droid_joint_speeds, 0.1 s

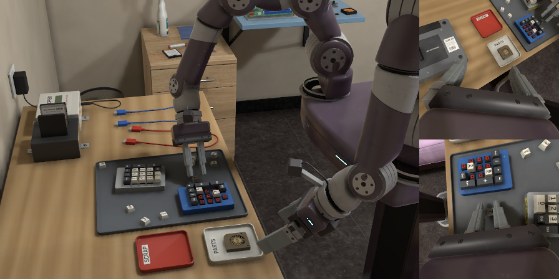R joints 17 25 52 82 54 46 30, 416 -165 33, 4 60 -80, 100 -6 0, 22. L joints 35 8 33 128 89 42 14, 367 219 137, 49 -47 -73, -72 -70 -3, 94. Torso joints 661. Base. Camera 716 924 791, -25 -82 -51, -95 30 0

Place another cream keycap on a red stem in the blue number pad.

[0.01, 0.05, 0.00, -0.03, 0.01, 0.01, 0.00, 0.77, 0.00, 0.00, 0.00, 0.00, 0.00, 0.00, 0.00, 0.00, 0.000, 0.000, 0.000, 0.00]
